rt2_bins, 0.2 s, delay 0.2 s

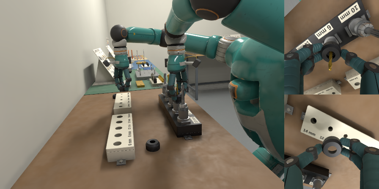R 569 -243 971, 1 -1 -100, 48 -88 1, 33, tips 0 -26 145, 12 24 146, -12 25 146. L 373 -41 970, 0 -1 -100, 62 79 -1, 33, tips 0 25 145, 12 -25 146, -12 -24 147. Base. Camera 541 636 1175, -6 -96 -27, -99 8 -7

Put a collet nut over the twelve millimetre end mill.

0 97 123 144 127 128 195 218 128 128 128 128 128 128 128 128 128 128 128 128 128 128 128 218 128 128 128 128 128 128 128 128 128 128 128 128
